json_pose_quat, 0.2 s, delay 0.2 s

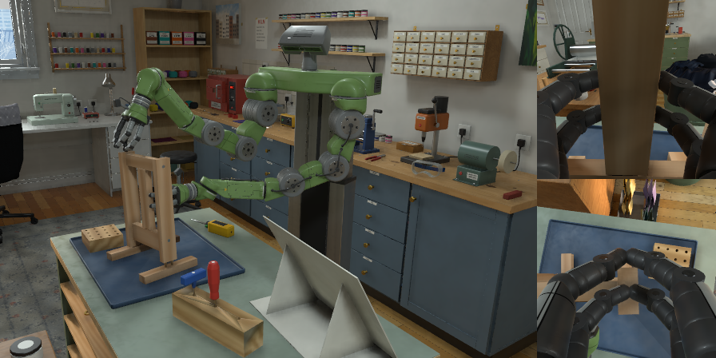R 662 -340 389, 53 -4 -85, -18 -98 -7, 0, tips 19 -6 147, 18 6 148, -18 8 145, -18 -4 144. L 668 -216 227, 98 -17 5, -17 -98 -9, 42, tips 19 31 143, 18 -28 144, -18 -27 144, -18 31 145. Base. Camera 1688 1002 747, -78 -56 -28, -58 81 2
{"right": {"position": [0.662, -0.340, 0.389], "rotation": [0.008, -0.957, 0.094, -0.274], "gripper": 0.000, "thumb": [0.019, -0.006, 0.147], "index": [0.018, 0.006, 0.148], "middle": [-0.018, 0.008, 0.145], "ring": [-0.018, -0.004, 0.144]}, "left": {"position": [0.668, -0.216, 0.227], "rotation": [0.030, 0.682, -0.091, 0.725], "gripper": 0.042, "thumb": [0.019, 0.031, 0.143], "index": [0.018, -0.028, 0.144], "middle": [-0.018, -0.027, 0.144], "ring": [-0.018, 0.031, 0.145]}, "base": [0.000, 0.000, 0.000]}

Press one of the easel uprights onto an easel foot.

{"right": {"position": [0.665, -0.341, 0.361], "rotation": [0.017, -0.960, 0.097, -0.262], "thumb": [0.019, -0.002, 0.145], "index": [0.018, 0.001, 0.144], "middle": [-0.018, 0.004, 0.144], "ring": [-0.018, -0.001, 0.144]}, "left": {"position": [0.669, -0.215, 0.208], "rotation": [0.026, 0.689, -0.096, 0.718], "gripper": 0.028, "thumb": [0.018, -0.017, 0.117], "index": [0.018, 0.032, 0.101], "middle": [-0.019, 0.031, 0.101], "ring": [-0.018, -0.032, 0.100]}}
